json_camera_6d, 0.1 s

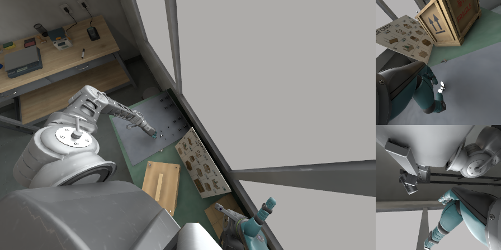R 181 207 248, 33 -83 -44, -31 35 -88, 96, tips 15 -12 123, 21 106 124, 4 106 125, -13 107 122. L -287 82 1012, 1 36 93, -82 -53 22, 14, tips 17 -27 106, 18 -68 108, 7 -43 74, -10 -40 66. Base. Head 45 69. Camera 1012, 0 -36 -93
{"right": {"position": [0.181, 0.207, 0.248], "rotation": [-0.892, -0.427, 0.148, -0.314, 0.349, -0.883], "gripper": 0.096, "thumb": [0.015, -0.012, 0.123], "index": [0.021, 0.106, 0.124], "middle": [0.004, 0.106, 0.125], "ring": [-0.013, 0.107, 0.122]}, "left": {"position": [-0.287, 0.082, 1.012], "rotation": [-0.575, 0.764, -0.291, -0.818, -0.533, 0.217], "gripper": 0.014, "thumb": [0.017, -0.027, 0.106], "index": [0.018, -0.068, 0.108], "middle": [0.007, -0.043, 0.074], "ring": [-0.010, -0.040, 0.066]}, "base": [0.000, 0.000, 0.000], "head": [0.784, 1.200]}

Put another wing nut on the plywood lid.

{"right": {"position": [0.181, 0.207, 0.248], "rotation": [-0.892, -0.428, 0.148, -0.313, 0.349, -0.883], "gripper": 0.096, "thumb": [0.015, -0.012, 0.123], "index": [0.021, 0.106, 0.124], "middle": [0.004, 0.106, 0.125], "ring": [-0.013, 0.107, 0.122]}, "left": {"position": [-0.288, 0.081, 1.011], "rotation": [-0.505, 0.807, -0.307, -0.863, -0.467, 0.192], "gripper": 0.014, "thumb": [0.017, -0.027, 0.106], "index": [0.018, -0.068, 0.108], "middle": [0.007, -0.043, 0.074], "ring": [-0.010, -0.040, 0.066]}, "base": [0.000, 0.000, 0.000], "head": [0.782, 1.200]}
